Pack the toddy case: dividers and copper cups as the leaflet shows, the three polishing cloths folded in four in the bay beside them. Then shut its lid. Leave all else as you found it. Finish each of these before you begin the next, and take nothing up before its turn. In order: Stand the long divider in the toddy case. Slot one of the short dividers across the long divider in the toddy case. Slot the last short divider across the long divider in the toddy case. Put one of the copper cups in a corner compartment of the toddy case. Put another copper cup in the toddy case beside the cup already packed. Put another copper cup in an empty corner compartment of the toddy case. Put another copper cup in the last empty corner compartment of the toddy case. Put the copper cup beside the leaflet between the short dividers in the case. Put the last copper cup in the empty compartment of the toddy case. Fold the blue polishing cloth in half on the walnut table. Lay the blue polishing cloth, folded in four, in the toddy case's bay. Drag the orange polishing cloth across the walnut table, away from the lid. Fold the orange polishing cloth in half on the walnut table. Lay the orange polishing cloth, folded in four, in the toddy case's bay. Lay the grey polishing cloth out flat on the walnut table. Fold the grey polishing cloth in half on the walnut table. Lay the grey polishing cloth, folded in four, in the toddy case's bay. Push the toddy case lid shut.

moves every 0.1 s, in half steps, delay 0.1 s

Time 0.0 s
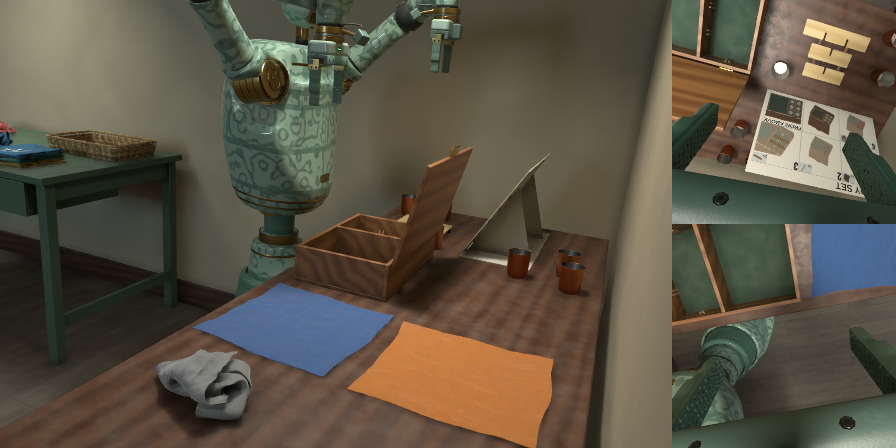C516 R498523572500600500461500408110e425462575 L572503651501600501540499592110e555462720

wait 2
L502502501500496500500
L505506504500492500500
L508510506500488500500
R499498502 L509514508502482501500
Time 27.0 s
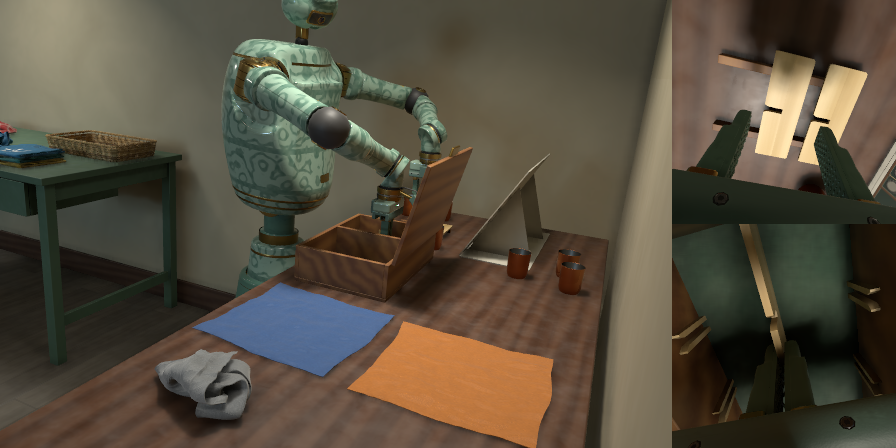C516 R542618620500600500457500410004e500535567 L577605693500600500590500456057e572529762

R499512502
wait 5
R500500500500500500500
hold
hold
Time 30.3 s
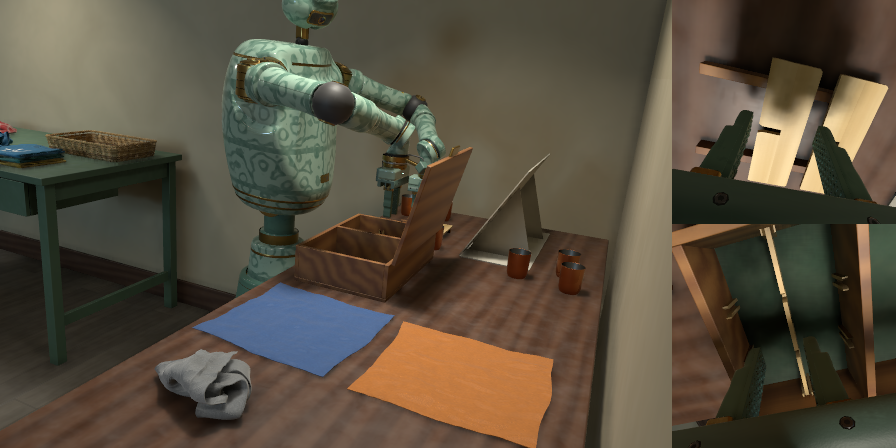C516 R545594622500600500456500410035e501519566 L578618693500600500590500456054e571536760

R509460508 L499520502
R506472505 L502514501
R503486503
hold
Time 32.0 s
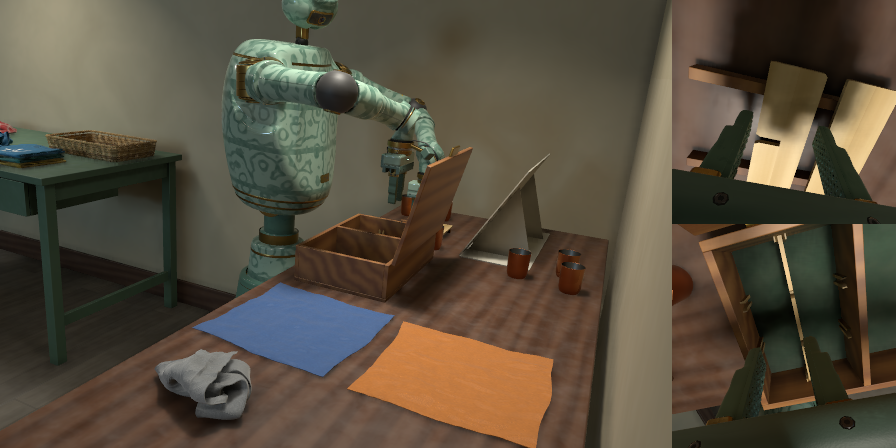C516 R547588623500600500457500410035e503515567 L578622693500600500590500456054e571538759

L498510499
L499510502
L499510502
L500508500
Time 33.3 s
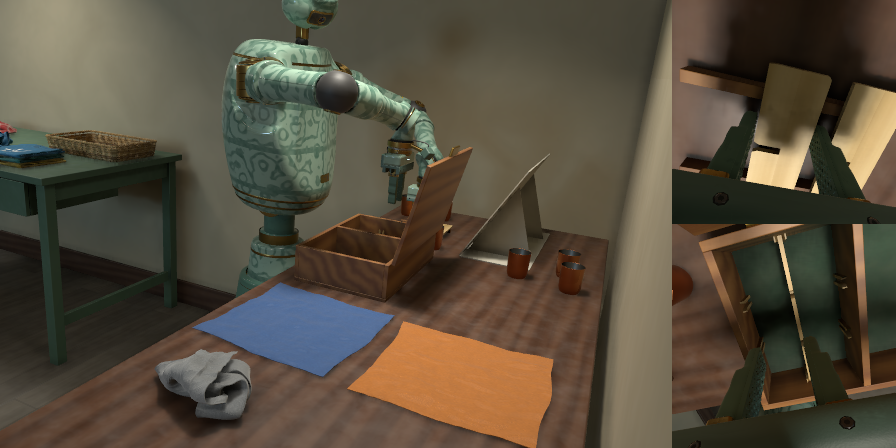C516 R547588623500600500457500410035e503515567 L578625693500600500590500456044e570540758

hold
L497500500500500500493
hold
L499500502500500500504
L500500500
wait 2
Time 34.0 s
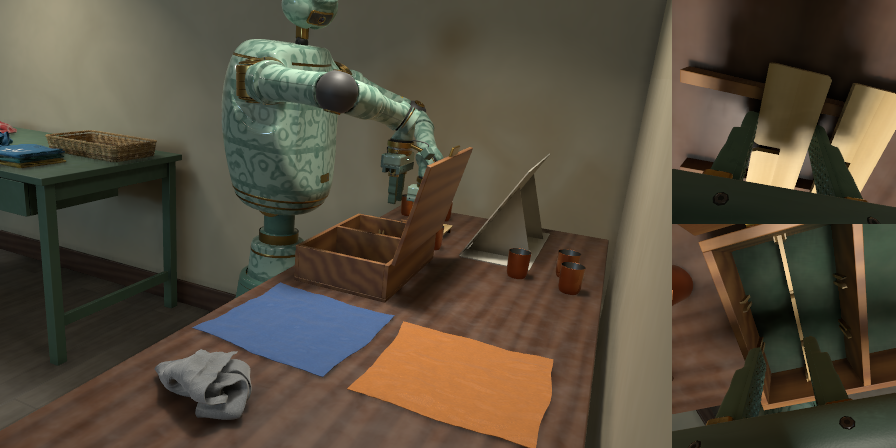C516 R546588623500600500457500410035e503515567 L578625693500600500590500456044e570540758

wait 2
R500496500 L500484500
R502492501 L499466502
R502488501 L499444502
R502486501 L498432499497502500500
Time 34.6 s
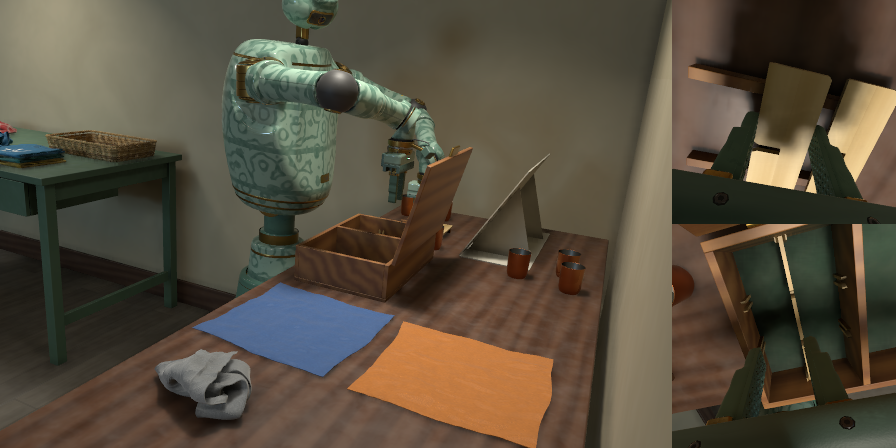C516 R547587623500600500456500410035e503514567 L578619693500600500590500456044e571537760

R502482501 L499430492493506499500
R502480501 L499440483490508497500e504468514
R504480501 L499460473482512493500
R504480501 L499476465477518491500
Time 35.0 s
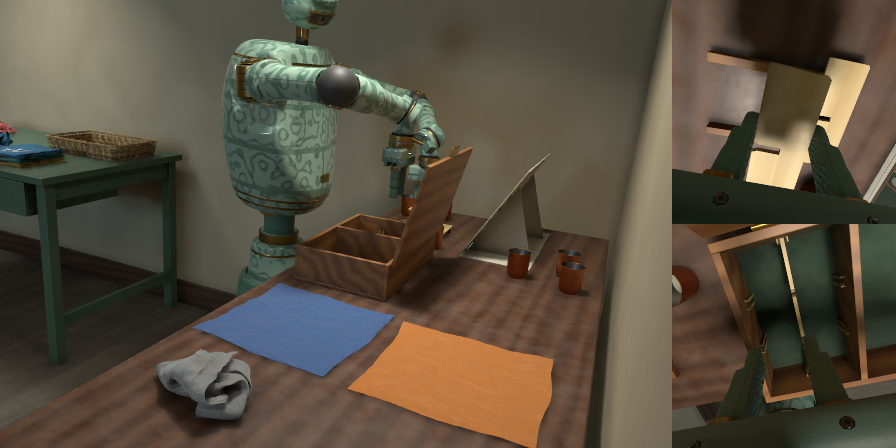C516 R548583623500600500456500410035e503512567 L578607690503600492587494451044e572531763

R504480501 L498484462474520491500
R504480501 L498484459474520491500
R503480500 L498484459472520489500
R503480500 L497484458472520489500
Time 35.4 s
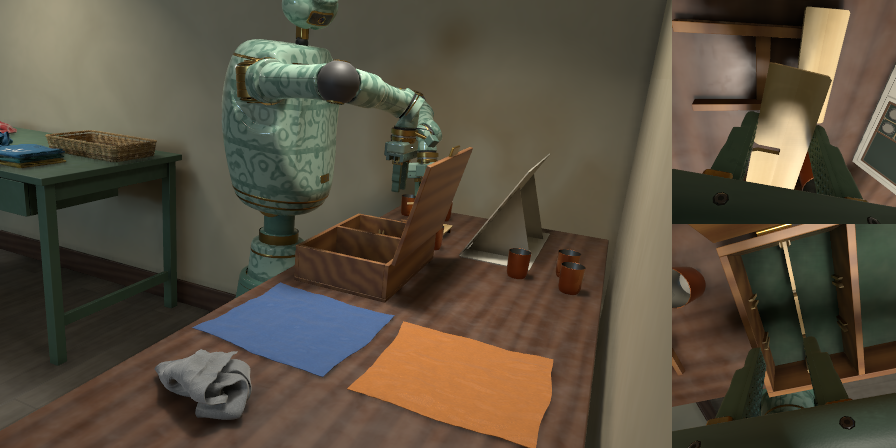C516 R549579623500600500457500410035e503509567 L577603681506596473578478442044e570533766

R502482501 L497486461472520489500
R503482503 L497484461474520491500
R504480501 L497484461472520489500
R504480501 L495484459472520489500
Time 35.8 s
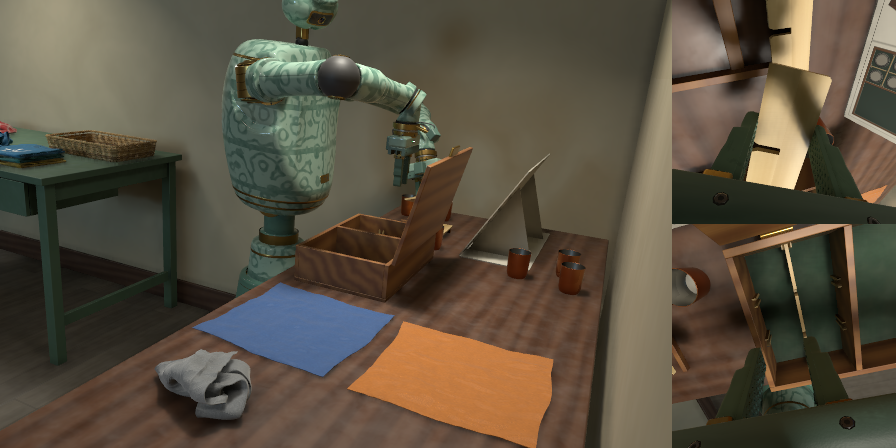C516 R549575623500600500457500410035e503507568 L577600673507588454567461437044e568536769

R502482501 L495484459472520489500
R503482503 L495482459474520491500
R505482504 L495482459472520492500e496506502
R507484504 L495480459471520491500
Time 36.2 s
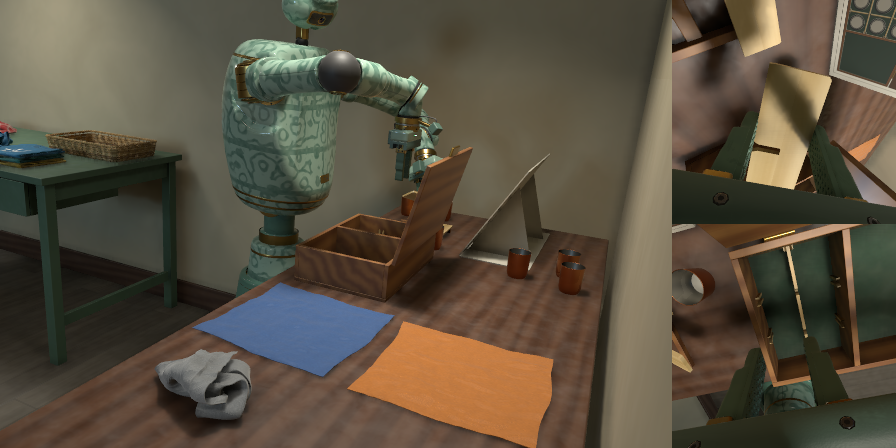C516 R550572624500600500456500410035e503505568 L576597665505579439557447437044e567538769

R507486504 L496482462472520489500
R506488505 L493482462472522489500
R506488508 L493482462472522489500
R509490508 L493482462474520491500
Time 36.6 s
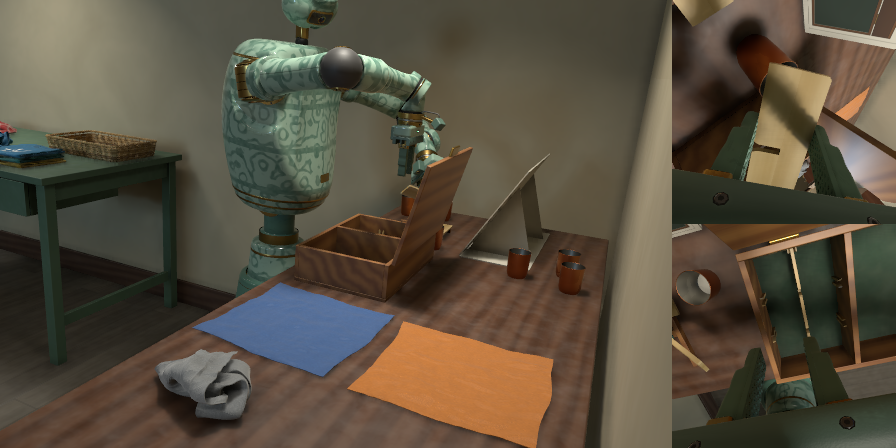C516 R552569625500600500457500410035e505503570 L574593656499563422541429442044e566540768

R509492508 L493482462474520491500
R509494508 L491480461474520491500
R509494511 L493480462472520489500
R511494512 L491480464472520489500
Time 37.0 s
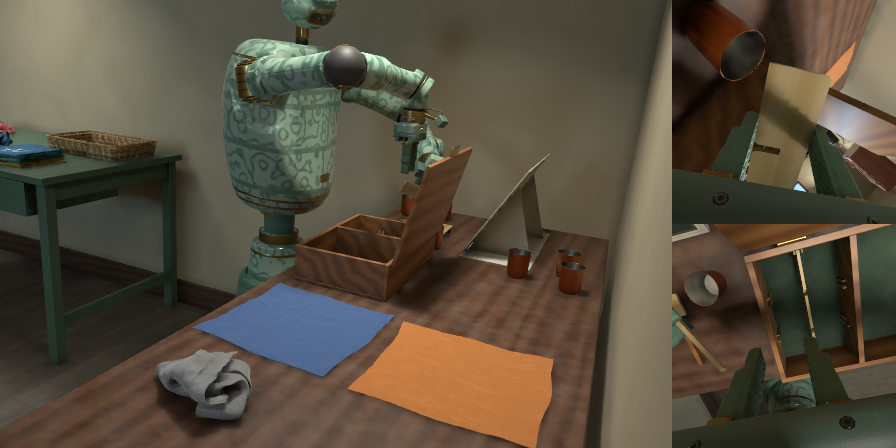C516 R554568627500600500457500410035e506502572 L573589648491547412529417452044e567544765

R512496513 L492480467471520491500
R512498513 L490478465471522491500
R512500513498500499500 L491480464472522489500
R512500513 L491480464472520489500
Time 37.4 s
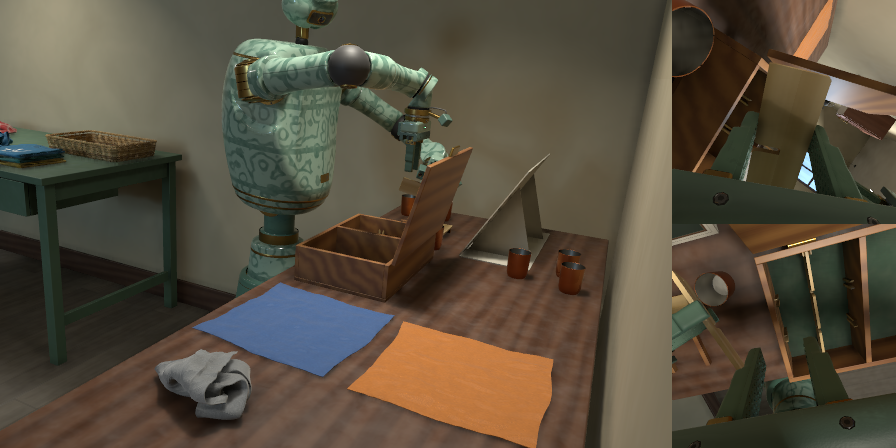C516 R557567629500600500456500410035e509501575 L571586640479531407517408466044e562556760

R512500513 L492480467472520489500
R512498513 L490480468472520489500
R512498513 L490480468472520489500
R512500513 L490480468472518489500
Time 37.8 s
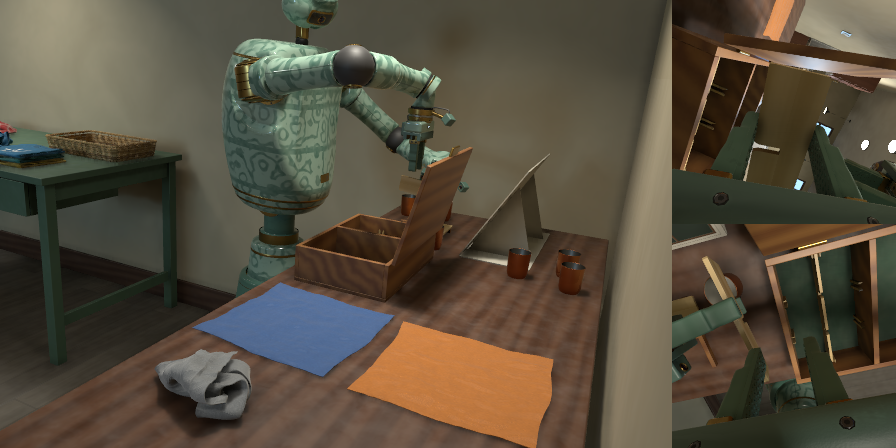C516 R560567632500600500456500410035e512501578 L570582633467514407507402483044e558565750

R511500512 L493482471475516492500
R509500511 L494486476480514493500
R506498508 L494488482484510494500
R503498505 L495492488491508495500
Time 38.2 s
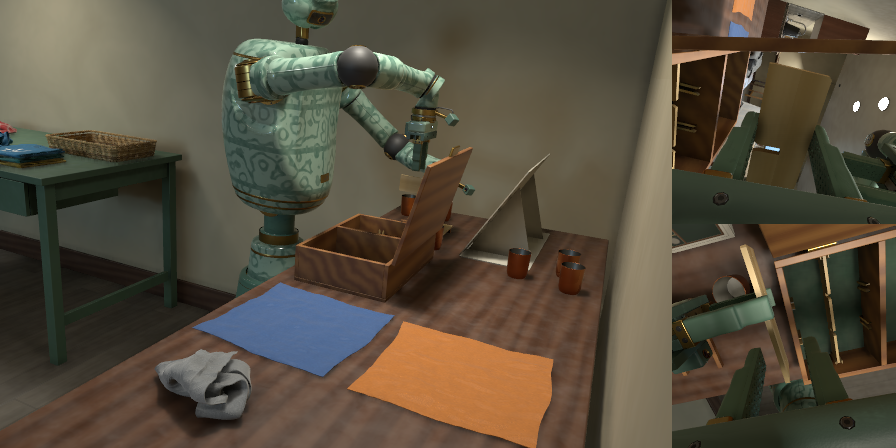C516 R562567634500600500457500410035e513502580 L568579628458501409501400498044e557568741

L497496495494504498500
L498498499498502499500
hold
hold
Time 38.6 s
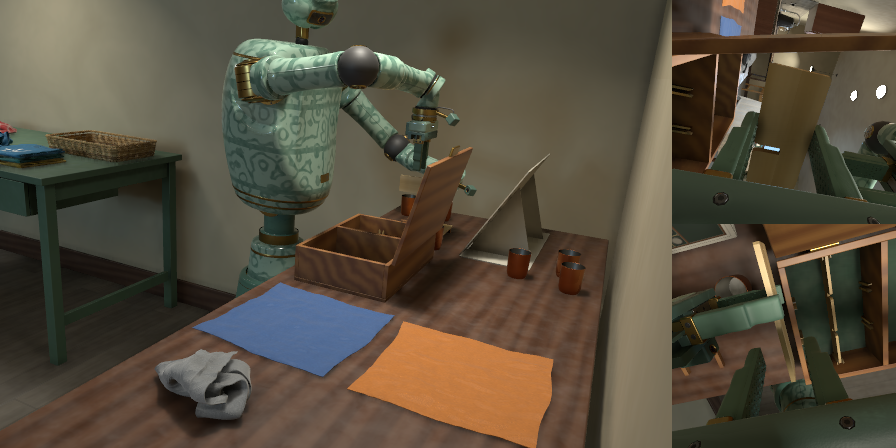C516 R562567634500600500457500410035e514502580 L568578627456500410500400500044e557568739

R499506502500500500497
R499514502500500500492
R499524502
R499530502
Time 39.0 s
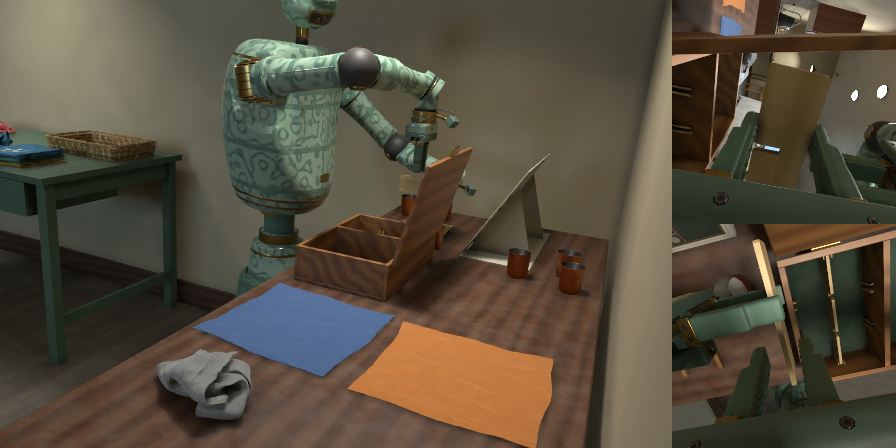C516 R562570635500600500457500410027e514503580 L568578627456500410500400500044e557568739

R499534502
R499532502
R499524502
R500516500500500500497
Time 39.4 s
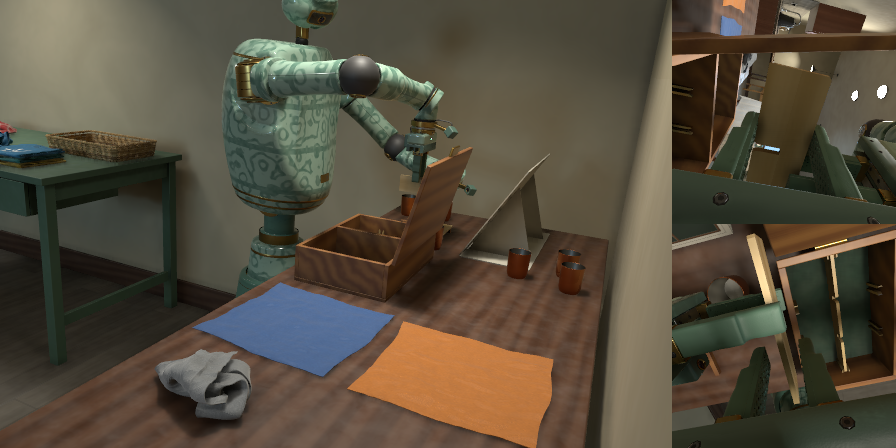C516 R562576635500600500457500410027e515507581 L568578627456500410500400500044e557568739

hold
hold
hold
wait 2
R499500502501500498476
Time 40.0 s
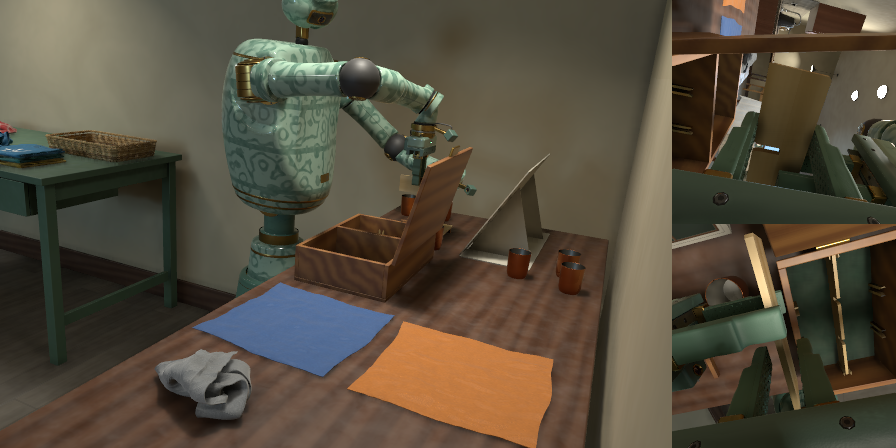C516 R562577635500600500457500410024e515508581 L568578627456500410500400500044e557568739

hold
R498500499500500500500
hold
hold
hold
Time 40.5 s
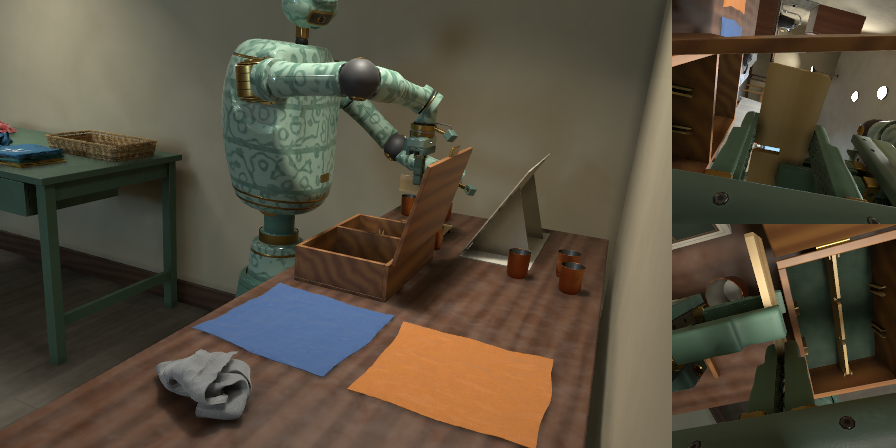C516 R562578635500600500456500410004e515508580 L568578627457500410500400500044e557568739

L499500502500500500520
hold
hold
hold
hold
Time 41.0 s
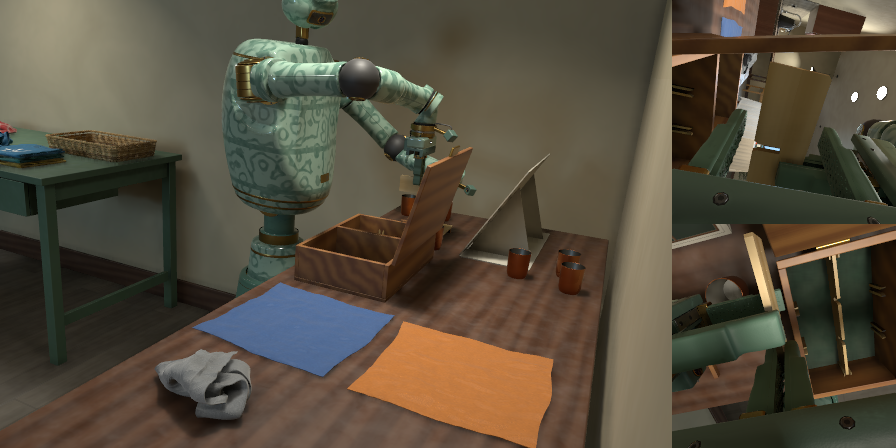C516 R562578635500600500457500410004e515508580 L568578627457500410500400500064e557568740

hold
R492500491e493508489 L505498515
R483502477 L512498532
R473506461 L519500548
R466506450500498500500 L523502556504498501500
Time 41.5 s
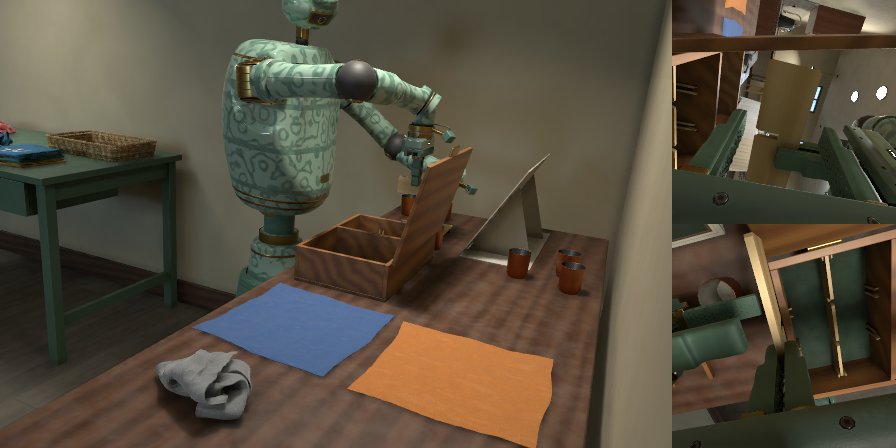C516 R559578630500600500457500410004e511509576 L571578633457500410500400500064e557567744

R463508448500496500500 L523508551512492505500
R466508450500492500500 L517512538519486508500
R474508462499486502500 L514514527526482509500
R482506474499478502500 L513516524529480509500
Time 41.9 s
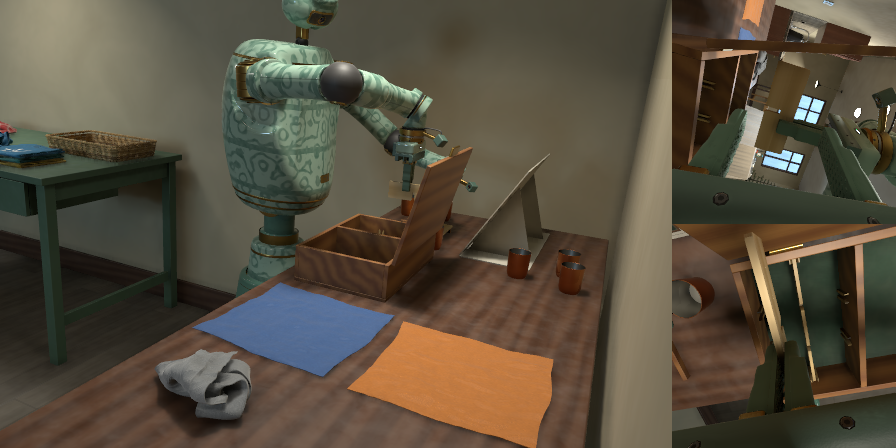C516 R553580620501600500462500408004e503511567 L575581642465510407505401487064e558564754

R490506487500474500500 L513516524528480511500
R495506493500472500500 L513518524528480511500
R497506495500470500500 L512518523528480511500
R498506496500470500500 L513516524529480509500
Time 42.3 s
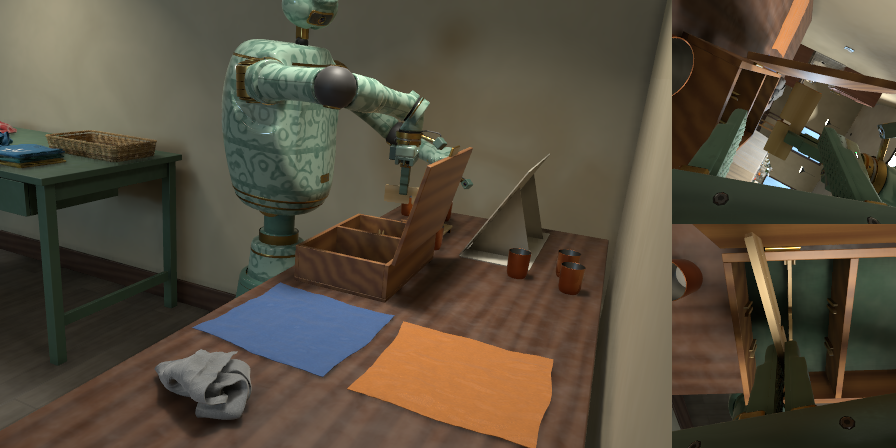C516 R551581618500600500481500402004e501513566 L578585647477527406515406469064e560558763

R495506496500470500500 L512516526529480509500
R497506495500470500500 L512516526528478511500
R497504495500470500500 L511518528528478511500
R498506496500470500500 L511518528528480511497
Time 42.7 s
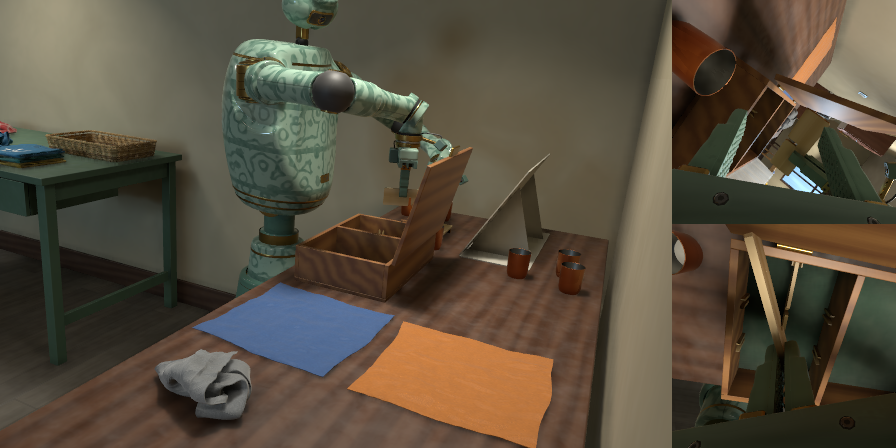C516 R551583617500600500503500400004e500516565 L581588652489544411527415454064e564547768

R497506497500470500500 L511516528528480511500
R495506496500470500500 L512516529528478511500
R497504495500470500500 L512516529528478511500e518450497
R497506495500470500500 L512516529529478512500e514460496
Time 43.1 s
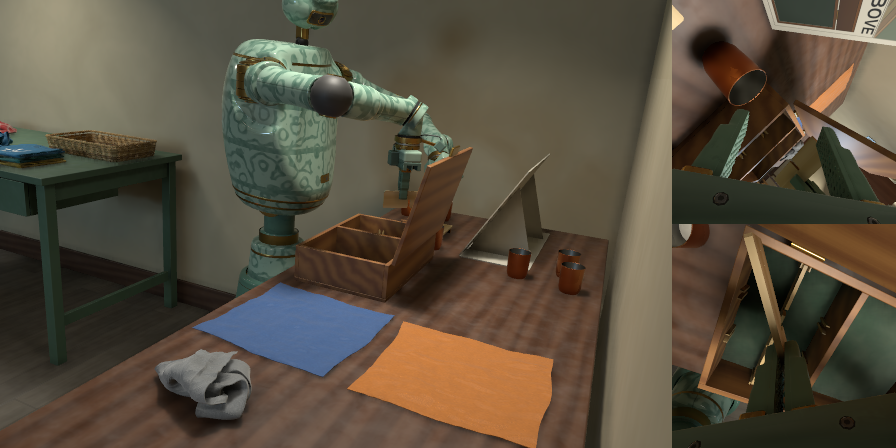C516 R550584616500600500525500403004e499518564 L583592658498560420540427444061e568537769

R497506495500470500500 L512516529529480512500
R497506495500470500500 L511516530531480510500
R495506496500470500500 L511516530529478509500
R497506497500470500500 L510514532528478511500
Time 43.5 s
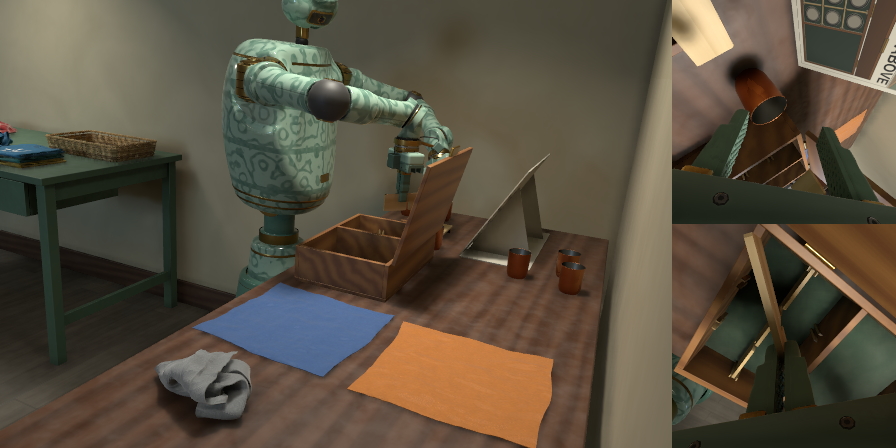C516 R550585615500600500543500410004e499519564 L586595663503574433552441438061e569533768

R498506496500470500500 L508514531528478511500
R497506495500470500500 L508514531528480511500
R497506495500470500500 L508514531529480509500
R497506495500470500500 L508514531528480511500
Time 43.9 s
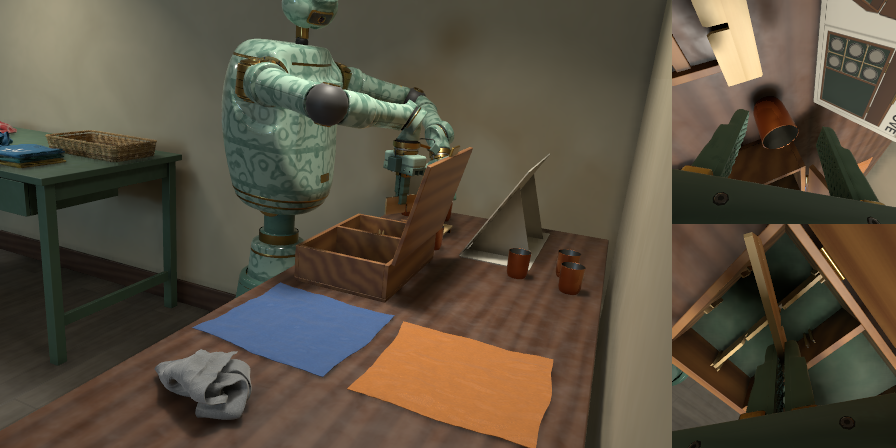C516 R549587614500600500564500423004e497522563 L588598671507588452567460437061e571529765

R497506495500470500500 L508512531528478511500
R495506496500470500500 L507514532528480511500
R495506496500470500500 L505512531529480509500
R497506495500470500500 L505512531529480509500
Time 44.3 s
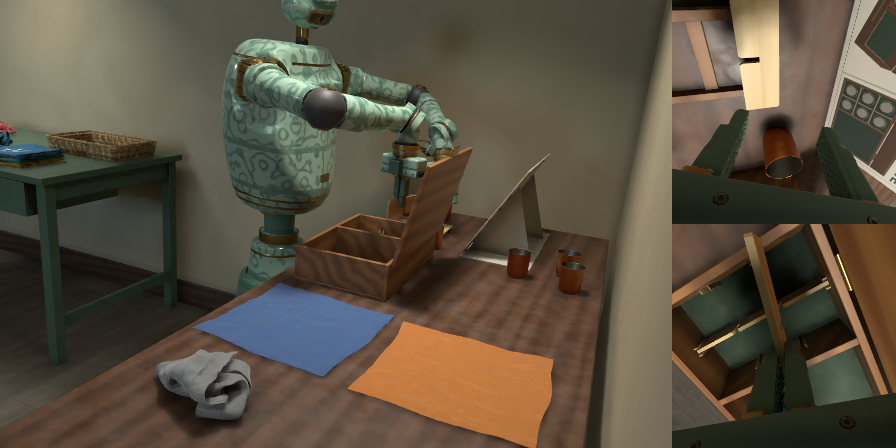C516 R549589613500600500579500439004e496524562 L590601677506596472578478442061e573526760

R498506496500470500500 L505512531528480511500
R498508496500472500500 L507512532526480509500
R497520497500480500500 L505510528525482508500
R498532499500488500500 L505508522520484507500
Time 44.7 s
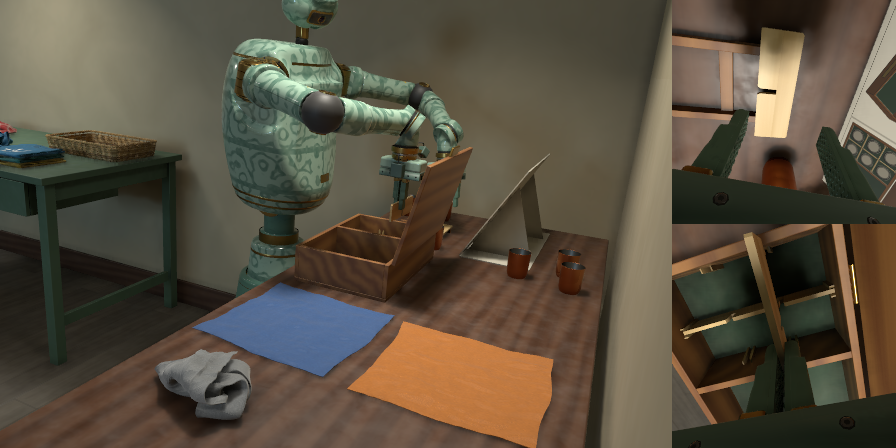C516 R548591612500600500589500455004e495527562 L591604683503600491587493450061e575524755

R498534499 L503506515516488506500
R500526500 L501502511510492503500
R499514502 L499500507506496502500
hold
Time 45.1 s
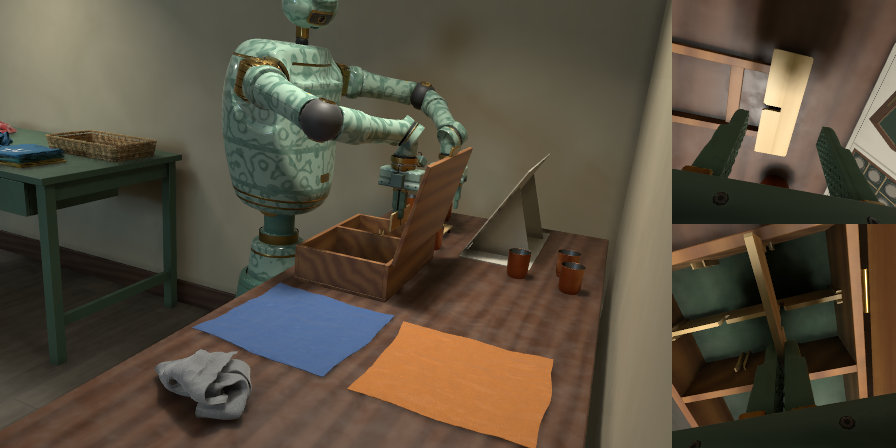C516 R548597612499600500590501457004e495530563 L592605686500600499590500456061e576524752

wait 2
R498502499
R498504499
R498508499
R500510500
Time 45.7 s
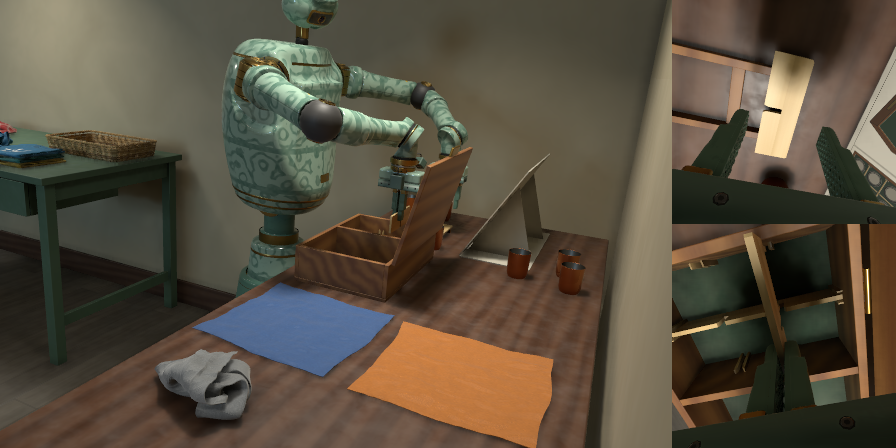C516 R548597612500600500590500457004e495531563 L592605686500600500590500456061e576524752

R500512500
R500510500500498497500
R500510500
R499510502
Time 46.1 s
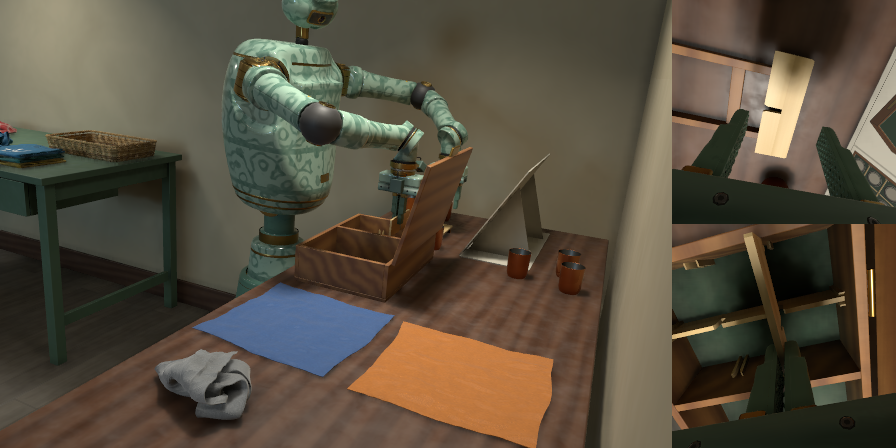C516 R548600612500600500590500457004e494533563 L592605686500600500590500456061e576524752

R499512502
R499512502
R500512500
R500510500
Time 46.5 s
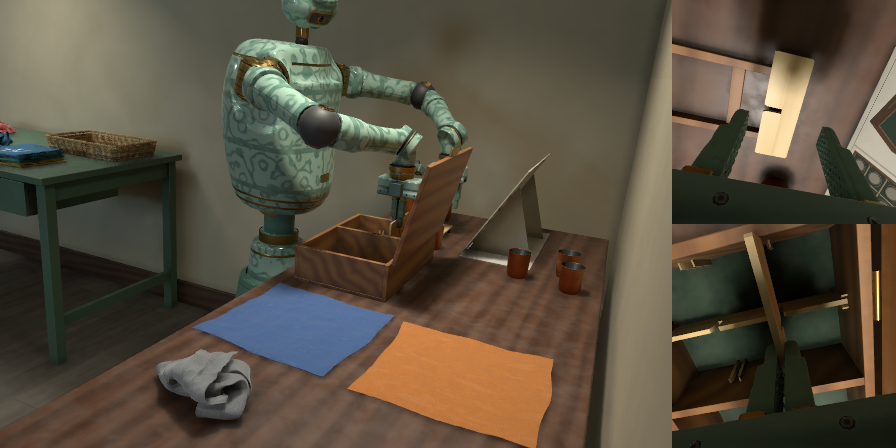C516 R548603612501600500590500457004e494534563 L592605686500600500590500456061e576524752

R500510500
R499510502
R499512502
R499512502
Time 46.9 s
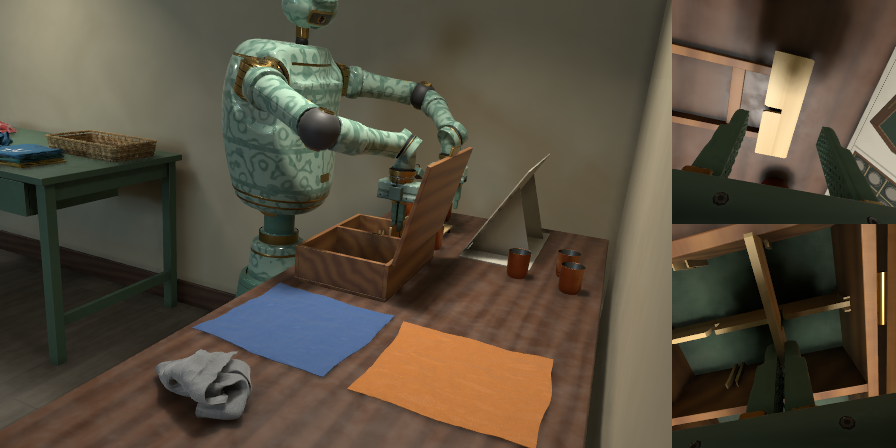C516 R548605612501600500590499457004e494536564 L592605686500600500590500456061e576524752

R500512500
R500510500
R500510500
R500510500
